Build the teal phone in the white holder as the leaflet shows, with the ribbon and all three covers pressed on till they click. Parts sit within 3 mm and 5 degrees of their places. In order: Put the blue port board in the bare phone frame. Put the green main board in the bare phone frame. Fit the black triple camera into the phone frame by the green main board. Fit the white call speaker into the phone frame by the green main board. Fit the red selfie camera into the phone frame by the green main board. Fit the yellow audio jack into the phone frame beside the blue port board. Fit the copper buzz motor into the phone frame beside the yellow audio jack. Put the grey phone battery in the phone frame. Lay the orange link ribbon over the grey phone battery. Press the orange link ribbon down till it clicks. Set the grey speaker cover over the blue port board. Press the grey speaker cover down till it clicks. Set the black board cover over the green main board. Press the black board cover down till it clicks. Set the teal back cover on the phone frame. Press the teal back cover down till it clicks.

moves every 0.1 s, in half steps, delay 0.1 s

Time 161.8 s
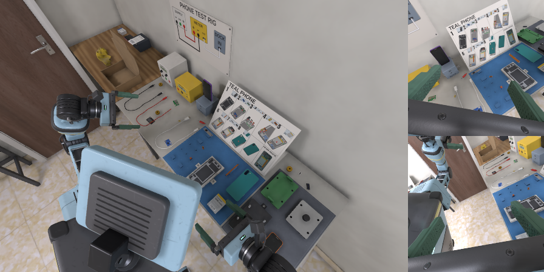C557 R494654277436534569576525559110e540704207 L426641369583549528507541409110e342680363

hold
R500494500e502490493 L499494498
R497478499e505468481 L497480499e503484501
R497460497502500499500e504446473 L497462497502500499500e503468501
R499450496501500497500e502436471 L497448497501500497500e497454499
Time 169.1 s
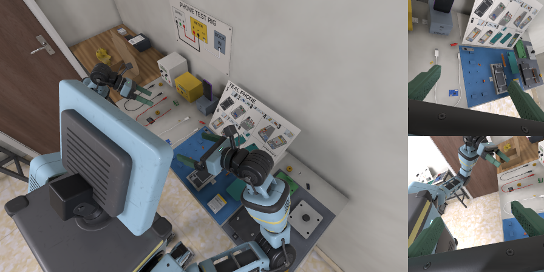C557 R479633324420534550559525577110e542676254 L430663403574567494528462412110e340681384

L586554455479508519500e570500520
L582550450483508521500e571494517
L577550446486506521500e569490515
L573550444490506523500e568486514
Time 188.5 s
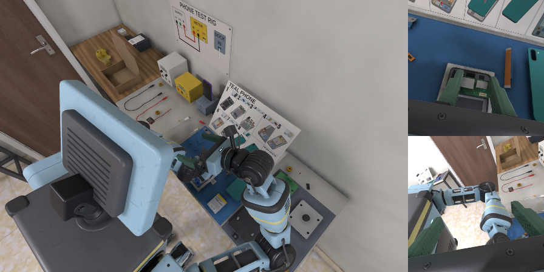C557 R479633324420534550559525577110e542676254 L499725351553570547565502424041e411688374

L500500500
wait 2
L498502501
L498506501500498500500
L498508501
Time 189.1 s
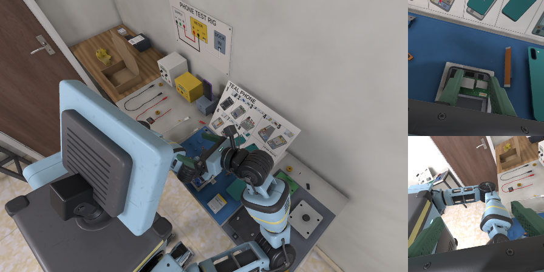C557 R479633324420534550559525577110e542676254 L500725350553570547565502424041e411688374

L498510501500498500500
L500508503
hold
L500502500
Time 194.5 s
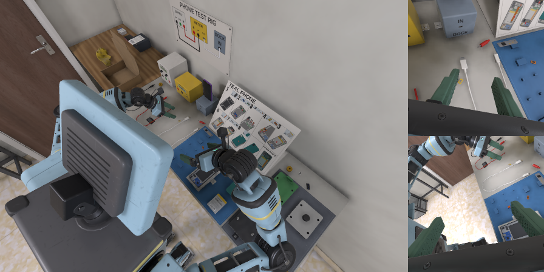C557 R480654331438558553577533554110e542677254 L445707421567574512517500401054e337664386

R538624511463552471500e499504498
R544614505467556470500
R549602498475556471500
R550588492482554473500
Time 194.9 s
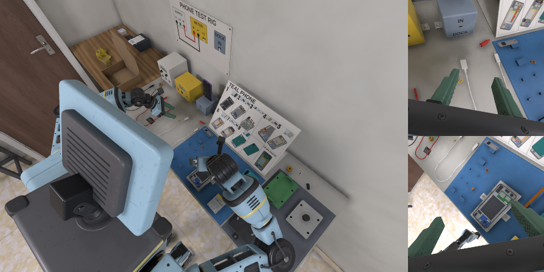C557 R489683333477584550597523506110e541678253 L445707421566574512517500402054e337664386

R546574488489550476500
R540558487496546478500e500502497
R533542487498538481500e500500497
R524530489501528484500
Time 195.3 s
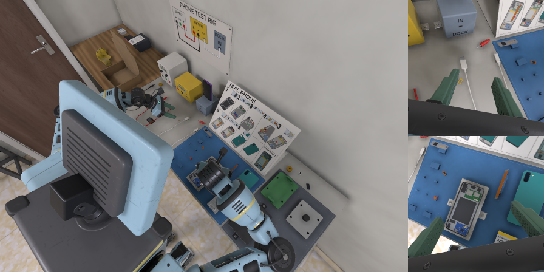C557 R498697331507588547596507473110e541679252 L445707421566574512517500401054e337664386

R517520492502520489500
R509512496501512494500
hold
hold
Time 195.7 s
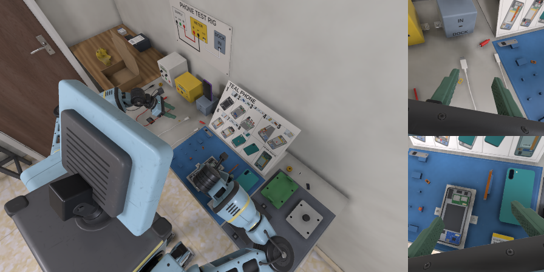C557 R502701329522587545590500457110e541680252 L445707421566574512517500401054e337664386

R504500499500498500460
R520502497500498500460
R542506496503498500460
R572510493504496499460e521492431
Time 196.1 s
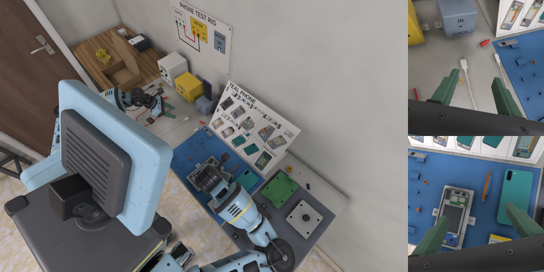C557 R505702329521586545591500458084e542680250 L445707421566574512517500401054e337664386

R597514492504494499460e520488414
R610514489504492499463
R610514489506492498500
R610516489506494498500
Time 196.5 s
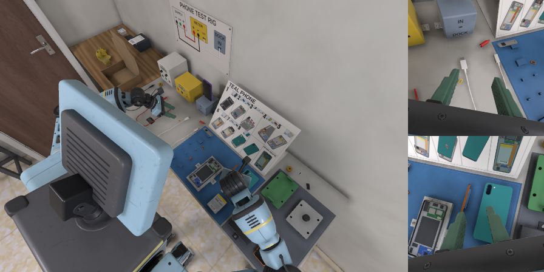C557 R526705327520585549593500463027e545678234 L445707421567574512517500401054e337664386

R610514489506494498500
R611512491506494498500
R610516489504494499500
R610514489504492499500
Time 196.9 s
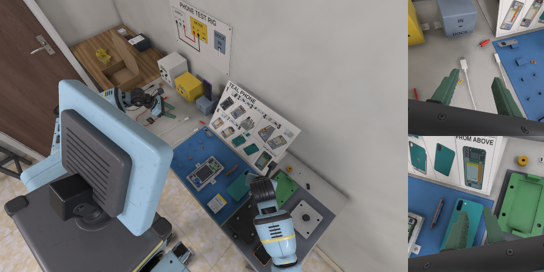C557 R549708325518583553594501467026e545677220 L445707421566574512517500401054e337664386

R610514489506492498500
R611514491506494498500
R611516491506494498500
R608516490506494498500
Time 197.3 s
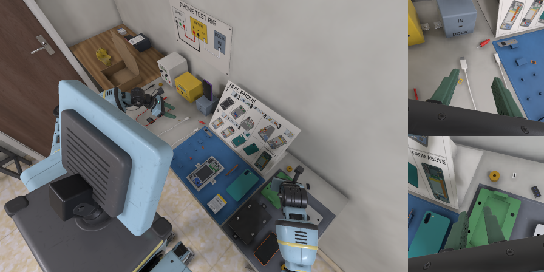C557 R573711322515580557596501472026e545676216 L445707421566574512517500402054e337664386

R608516490506494498500
R608520490505494496500
R603528490503494498500
R591542491504494499500
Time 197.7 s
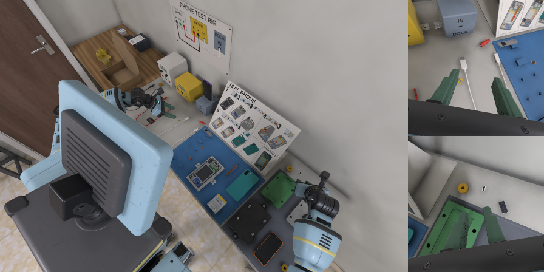C557 R594715320514578561597501476026e545678221 L445707421566574512517500402054e337664386

R576552495504494499500
R549548498
R524532499
R510514500
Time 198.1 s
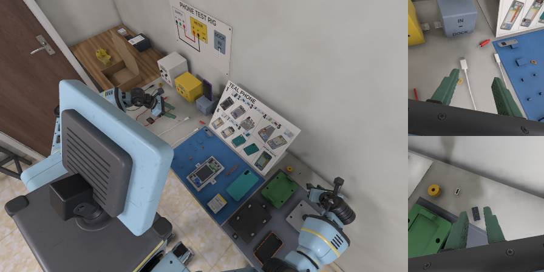C557 R610724318511577563598502480026e544680234 L445707421566574512517500402054e337664386

hold
R498500501
hold
hold
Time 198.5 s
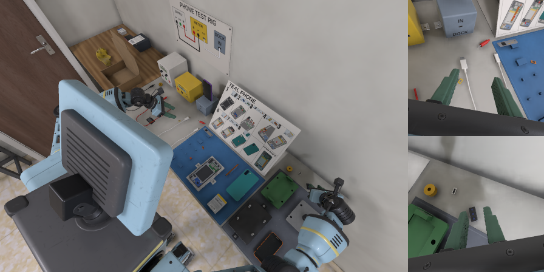C557 R611726318512577563598501480026e544681236 L445707421566574512517500401054e337664386

R500506507500498500500
R500514513500496500500
R499520518500494500500
R499522518500494500500
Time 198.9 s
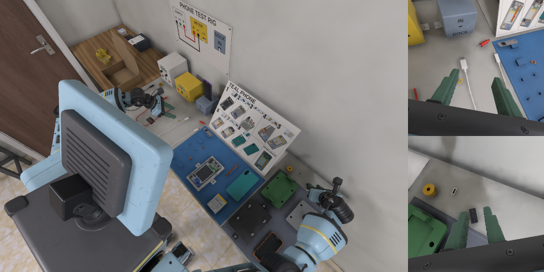C557 R611728320510577563598501482026e544681238 L445707421566574512517500402054e337664386

R500518513
R501514504
R500508500
R500506500
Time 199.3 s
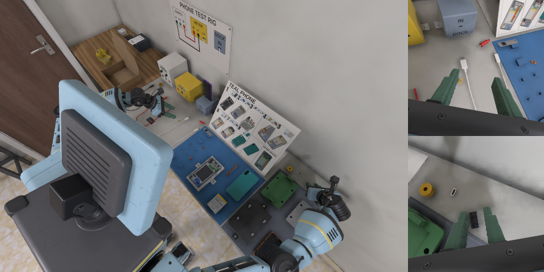C557 R611732322509577563599501484026e543681244 L445707421566574512517500401054e337664386

hold
hold
R500498500500500500497
hold
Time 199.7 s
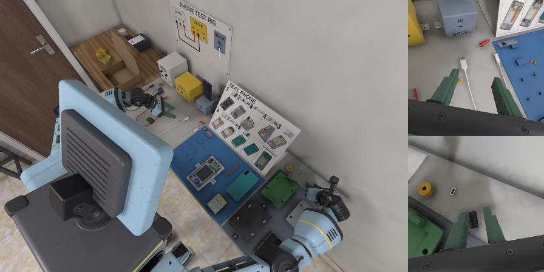C557 R611732322509577563599501484026e543681244 L445707421566574512517500401054e337664386

R500500500500500500497
hold
R500500500500500500497
hold
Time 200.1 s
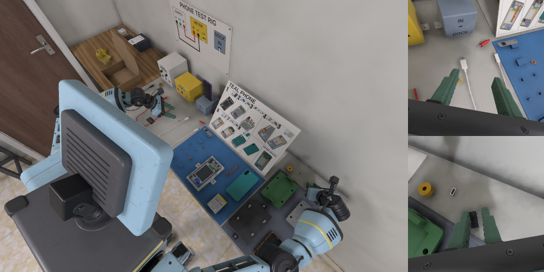C557 R611732322509577563599501484017e543681244 L445707421566574512517500401054e337664386

R500500500500500500497
hold
R500500500500498500497
hold
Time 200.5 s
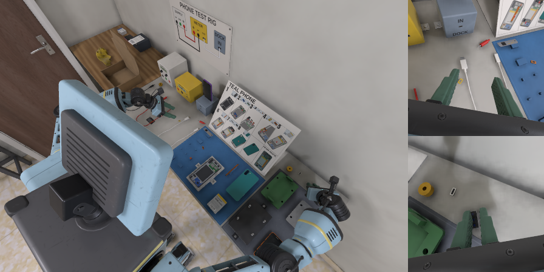C557 R611732322509577563599501484011e543681244 L445707421566574512517500401054e337664386

R500500500500500500497
hold
R500502500500500500497
hold
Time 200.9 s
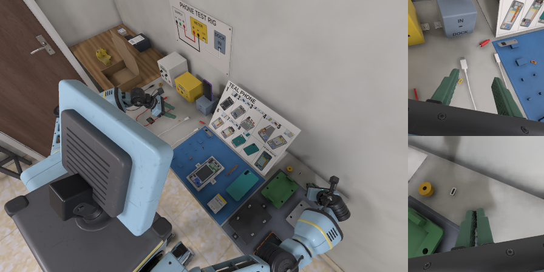C557 R611732322509577564599501485000e543681245 L445707421566574512517500401054e337664386

R500500500
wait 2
R497500500500500497526
R493498500
hold
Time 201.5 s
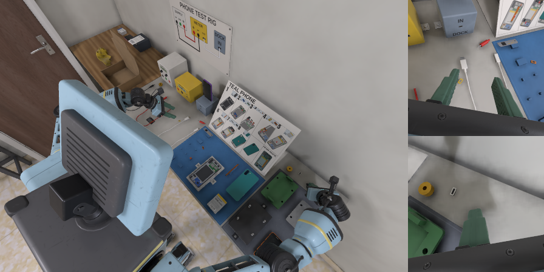C557 R611732322509577564599501485002e543682244 L445707421566574512517500401054e337664386

hold
R498502501499500498500
hold
R499500498
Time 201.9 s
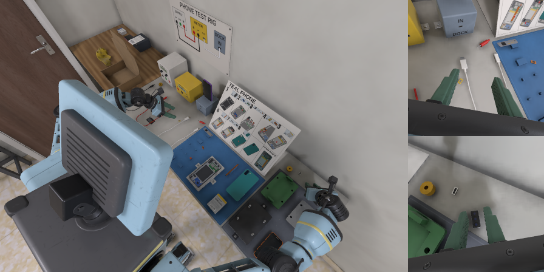C557 R610732322510576564599500485026e543682242 L445707421566574512517500401054e337664386

hold
hold
R500506503500502500500
R498512504
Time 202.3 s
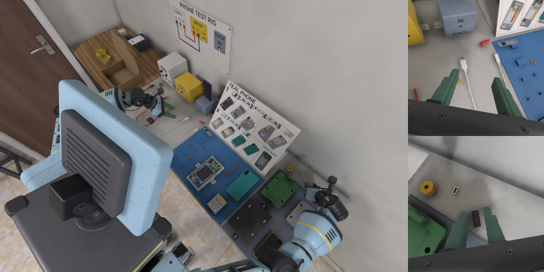C557 R610732322510577563599499485026e543682241 L445707421566574512517500401054e337664386

R496516505500502500500
R498514504
R498510501
R500506500
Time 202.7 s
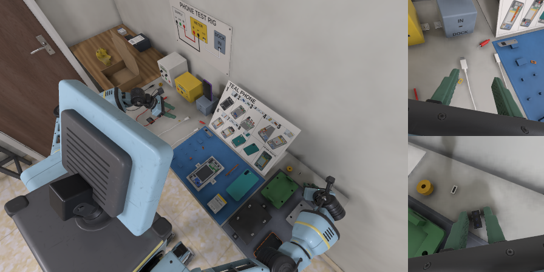C557 R610735323511577563599499483026e542684242 L445707421566574512517500401054e337664386

hold
hold
R500506500498500501497
hold
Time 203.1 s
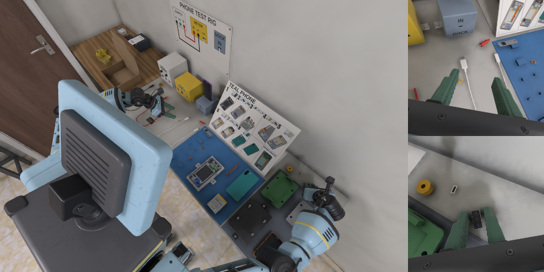C557 R610735323511576564599499483026e542684242 L445707421566574512517500401054e337664386

R502506499500500500497
hold
R503506500499500498497
hold
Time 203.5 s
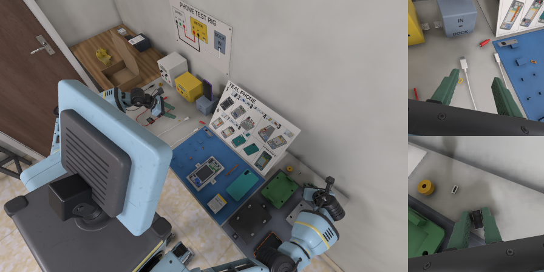C557 R609735323511576564599500483021e542684242 L445707421566574512517500401054e337664386

R503506500499502498497
hold
R503506500500500500497
hold
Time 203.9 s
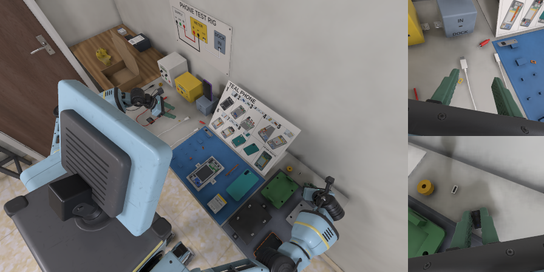C557 R609735323511576564599500483015e542684242 L445707421567574512517500401054e337664386

hold
R502506499497500500497
hold
hold
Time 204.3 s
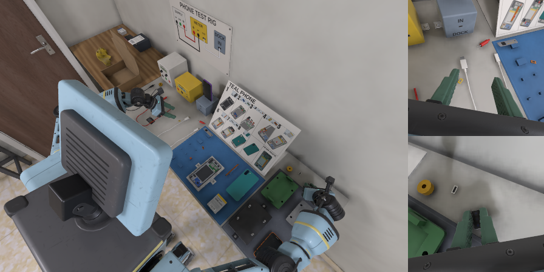C557 R609735323511576564599500483014e542684242 L445707421567574512517500401054e337664386

R500500500
R498490501500502500500
R488464504
R473438508500504500500
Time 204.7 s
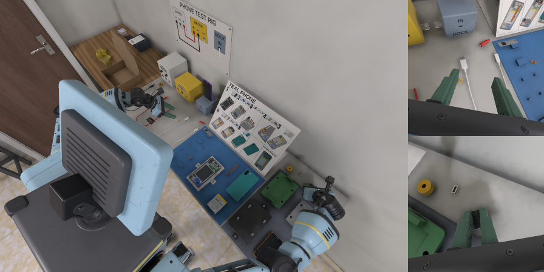C557 R609734323511577563599500483013e543684241 L445707421566574512517500401054e337664386

R458420511500508500500
R448412514500508500500
R445412517500508500500
R439424519500510500500
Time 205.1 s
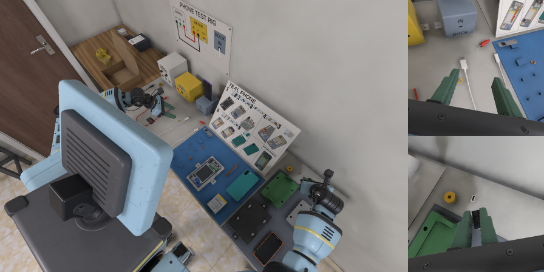C557 R601718325515577563598499478013e545679231 L445707421567574512517500401054e337664386

R426450521501512502500
R412472527501514502500e504488482
R403490528498516501500
R397496530498518501500
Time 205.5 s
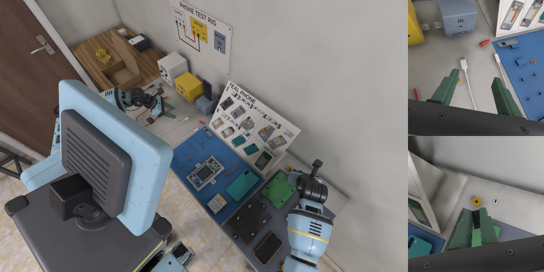C557 R586707330520576561595499469013e546675225 L445707421566574512517500401054e337664386

R397500530501518502500
R396502529501518502500
R397500530501518502500
R397502530500518500500
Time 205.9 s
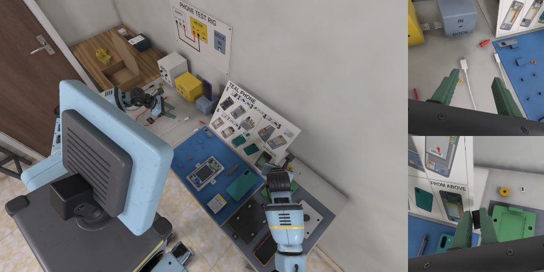C557 R563706337528576558590499457013e546677228 L445707421566574512517500401054e337664386

R397504530498518501500
R397502530498518501500
R396500529500516500500
R396500529500516500500e475512582
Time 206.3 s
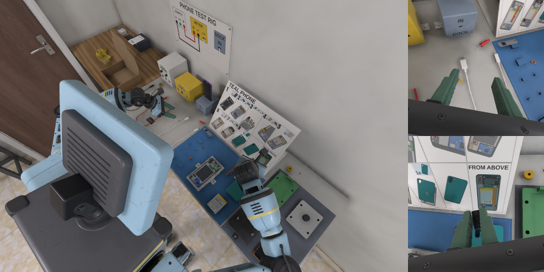C557 R544706342535577554585500447013e543681241 L445707421566574512517500402054e337664386

R399500529500518500500e468508587
R397502530498518501500e460506593
R398506527498516501500e462488592
R402514527500516500500e465466587
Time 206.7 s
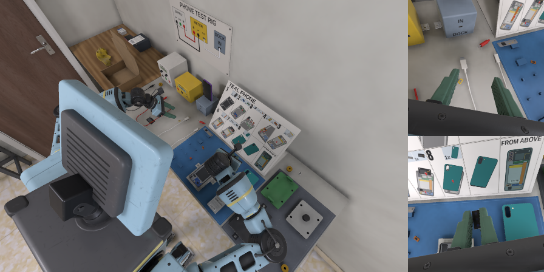C557 R522706349541576550577500436013e537684260 L445707421566574512517500402054e337664386

R417536523500514500500e467462573
R432560519500512500500e468468560
R445576514500510500500e469480549
R457576513500508500500e471504537
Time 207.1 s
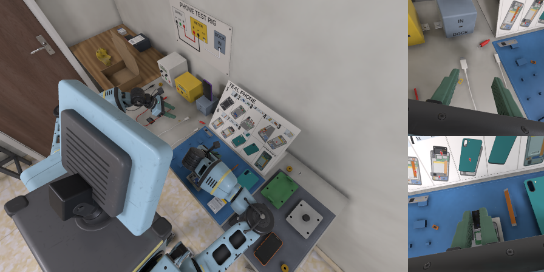C557 R501714355547576544568500427013e530677276 L445707421566574512517500402054e337664386

R473556508e477518520
R487534502
R496514501
R499506498500500503500
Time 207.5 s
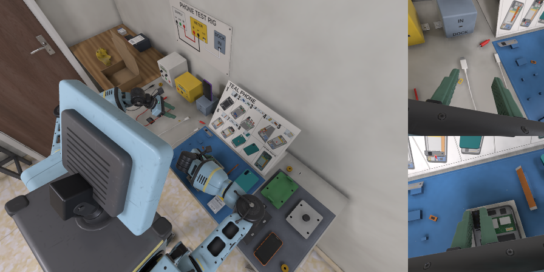C557 R495726357549576542566500425013e525679282 L445707421567574512517500401054e337664386

hold
hold
R500502500
R500504500
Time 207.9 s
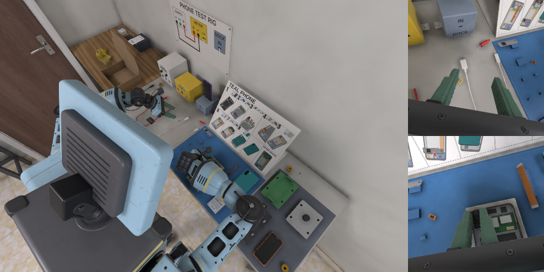C557 R494727357548577542566500425013e525679281 L445707421566574512517500401054e337664386

R500508500
R500508500500502500500
R500506500
R500504500
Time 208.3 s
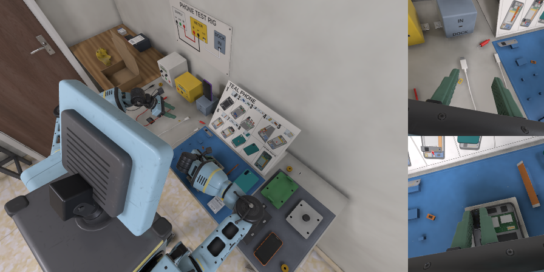C557 R494728357549577542565500424013e525680281 L445707421566574512517500401054e337664386

hold
hold
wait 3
R500500500500500500505
hold
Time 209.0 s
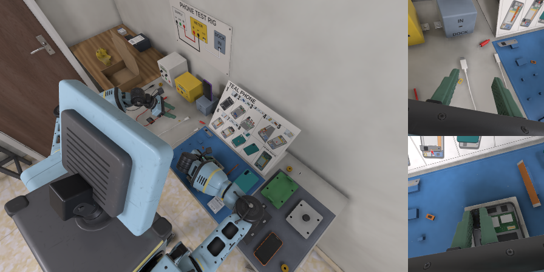C557 R494728357549577542565500424013e524680281 L445707421566574512517500401054e337664386

hold
hold
R500498500
R500492500
R499486498
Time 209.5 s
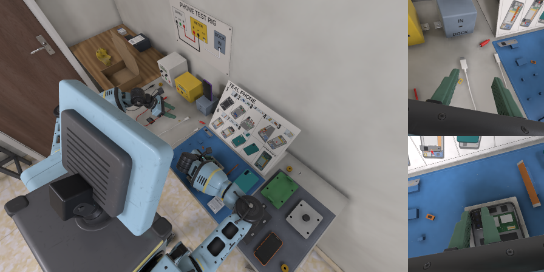C557 R494728357549577542565500424018e524680281 L445707421566574512517500401054e337664386

R498482497e504480505
R496486498500500500508e502478506
R497492500
hold
